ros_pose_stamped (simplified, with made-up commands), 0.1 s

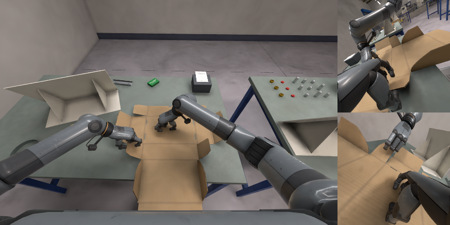R 513 16 0, -14 0 -99, 0 100 0, 22, tips 18 20 106, 26 72 108, 6 44 75, -13 40 67. L 397 180 43, -14 -12 -98, -27 96 -8, 22, tips 17 -20 108, 26 -72 109, 6 -44 75, -13 -40 67. Base. Head 0 52. Camera 123 0 659, 62 0 -79, 0 -100 0
right_pose: {position: {x: 0.5125, y: 0.0155, z: 0.0004}, orientation: {x: -0.001, y: -0.998, z: 0.000, w: 0.070}}
right_gripper: {position: 0.0215}
right_thumb: {thumb_x: 0.0178, thumb_y: 0.0201, thumb_z: 0.1065}
right_index: {index_x: 0.0263, index_y: 0.0720, index_z: 0.1081}
right_middle: {middle_x: 0.0056, middle_y: 0.0442, middle_z: 0.0753}
right_ring: {ring_x: -0.0131, ring_y: 0.0403, ring_z: 0.0666}
left_pose: {position: {x: 0.3973, y: 0.1805, z: 0.0431}, orientation: {x: 0.135, y: -0.987, z: 0.049, w: 0.078}}
left_gripper: {position: 0.0216}
left_thumb: {thumb_x: 0.0169, thumb_y: -0.0199, thumb_z: 0.1078}
left_index: {index_x: 0.0263, index_y: -0.0719, index_z: 0.1092}
left_middle: {middle_x: 0.0056, middle_y: -0.0441, middle_z: 0.0754}
left_ring: {ring_x: -0.0131, ring_y: -0.0403, ring_z: 0.0667}
base: {forward: 0.0000, left: 0.0000, turn_left: 0.000}
head: {pan: -0.001, tilt: 0.908}

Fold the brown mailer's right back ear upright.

right_pose: {position: {x: 0.5117, y: 0.0146, z: -0.0065}, orientation: {x: -0.001, y: -0.997, z: 0.000, w: 0.073}}
right_gripper: {position: 0.0130}
right_thumb: {thumb_x: 0.0179, thumb_y: 0.0266, thumb_z: 0.1060}
right_index: {index_x: 0.0258, index_y: 0.0659, index_z: 0.1066}
right_middle: {middle_x: 0.0056, middle_y: 0.0442, middle_z: 0.0729}
right_ring: {ring_x: -0.0131, ring_y: 0.0403, ring_z: 0.0636}
left_pose: {position: {x: 0.4009, y: 0.1423, z: 0.0653}, orientation: {x: 0.182, y: -0.979, z: 0.041, w: 0.084}}
left_gripper: {position: 0.0211}
left_thumb: {thumb_x: 0.0177, thumb_y: -0.0197, thumb_z: 0.1084}
left_index: {index_x: 0.0261, index_y: -0.0725, index_z: 0.1087}
left_ring: {ring_x: -0.0131, ring_y: -0.0406, ring_z: 0.0667}
